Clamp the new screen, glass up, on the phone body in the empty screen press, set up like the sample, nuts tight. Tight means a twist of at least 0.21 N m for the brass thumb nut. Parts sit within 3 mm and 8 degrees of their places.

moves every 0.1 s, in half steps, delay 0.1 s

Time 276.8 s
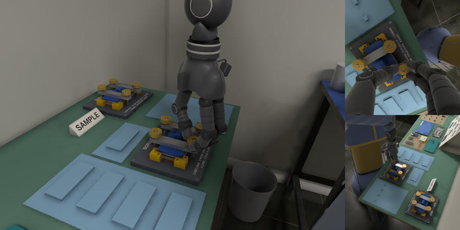C530 R516573349500600500552500415017t500479676i515518678m485519677e577430418

R500500497500600500500
R500500497500600500500e504516512
R499502496500598500500
R499500496500598500500e503516510
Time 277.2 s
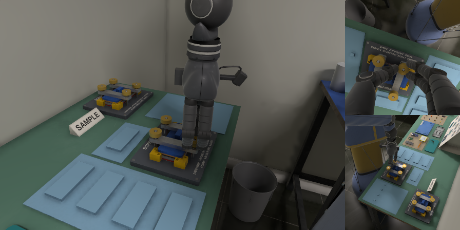C530 R517573349500600500473500404017t500479676i515518678m485519677e578434420

R499500496500598500500
R499500496500598500500e504514509
R499500496500598500500
R499500496500600500500e503514508
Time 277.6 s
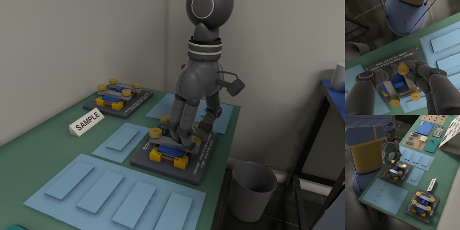C530 R517573349500600500416500446017t500479676i515518678m485519677e578436422

R498500497500596500500
R498500497500584500500
R498500497500566500500e501512504
R498500497502536499500
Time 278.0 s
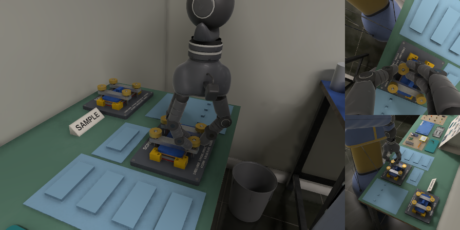C530 R517573349500600500400500509017t500479676i515518678m485519677e578438423

R499500498502512499500
R499500498500502500500
hold
R499500498500498500500t500507498i500496499m500495499
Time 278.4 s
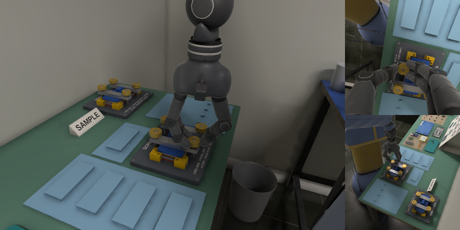C530 R517573349500600500402500519017t500479676i515518678m485519677e578438423

R499500498500496500500t500502500i500499500m500499500
R499498498500492500500t500499500i500501500m500501500
R499498498500490500500t500498500i500502500m500502500
R499500498500480500500t500497500i500503500m500504500
